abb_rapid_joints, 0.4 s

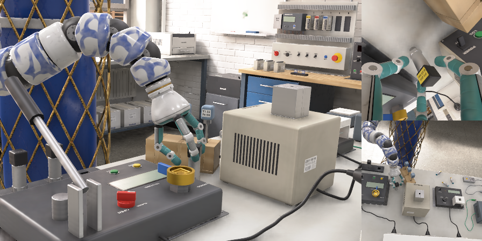R joints -82 9 28 25 52 -31 13, 411 468 74, 12 45 -89, 21 86 47, 52, tips 0 -34 146, 29 17 146, -30 17 146. Torso joints 647. Camera 1370 432 375, -97 1 -23, 0 100 3
MoveAbsJ [-82.4,8.7,27.9,24.9,52.4,-31.5,12.8], vmax, fine, tool0;
g_MoveTo 52.1;
Set_thumb [0.0,-33.9,146.1];
Set_index [29.4,17.2,146.2];
Set_middle [-29.9,16.6,146.4];
Set_torso [647.0];

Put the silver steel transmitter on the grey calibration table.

MoveAbsJ [-73.5,9.7,27.5,28.7,58.3,-34.7,18.5], vmax, fine, tool0;
g_MoveTo 52.0;
Set_thumb [0.0,-34.7,145.7];
Set_index [29.8,17.3,146.1];
Set_middle [-29.7,16.6,146.4];
